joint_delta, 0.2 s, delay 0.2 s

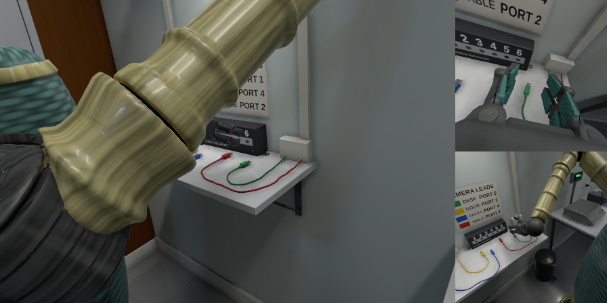R joints 122 10 62 132 49 87 131, 616 104 118, 86 -1 -51, -1 -100 0, 55. Torso joints 560. Camera 41 -528 400, 62 69 -36, 71 -69 -11

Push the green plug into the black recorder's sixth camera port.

R458474445481421533549471
